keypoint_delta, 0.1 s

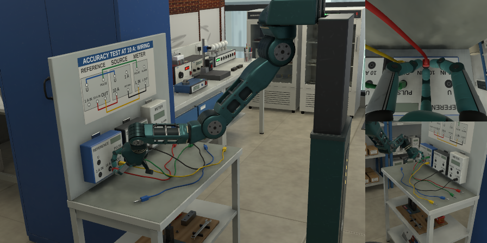R -284 654 1521, -67 64 36, -70 -39 -60, 15, tips 0 -17 151, 15 9 151, -11 6 150. Base. Camera 1535, -1 30 95, 100 5 0

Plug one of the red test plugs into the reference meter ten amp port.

R499500500503502503497498498t500497501i503502501m500500502 B500500500
